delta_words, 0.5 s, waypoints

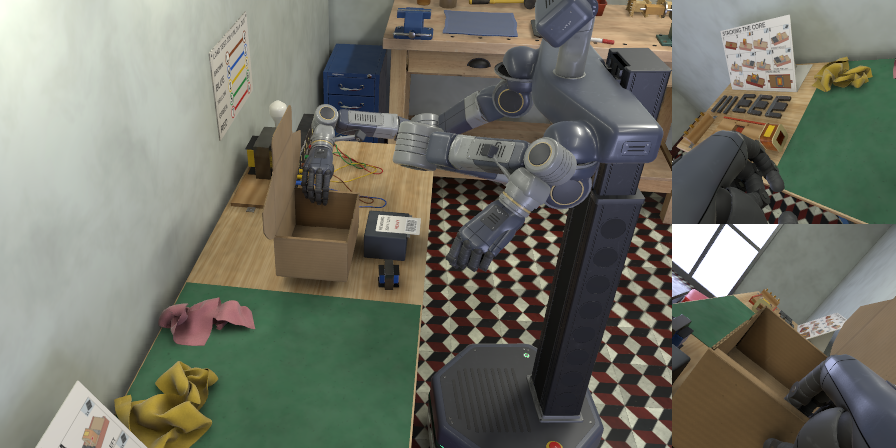R -44 963 1489, -5 90 -42, -8 -43 -90, 6, tips 16 31 124, 20 53 125, 4 52 125, -13 54 121, -27 58 109. L 231 766 968, -13 98 17, 79 0 61, 10, tips 17 -29 107, 18 -65 108, 6 -44 74, -10 -40 66, -21 -39 60. Base. Camera 1089, -1 57 82, 100 1 0

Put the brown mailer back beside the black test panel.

R right 13 down 14 away 70 tipaway 0 close 6t500518494i500491496m500494497r500499500l500501500 L right 0 tipaway 0 open 1t500500500i500500500m500500500r500500500l500500500 B500500500
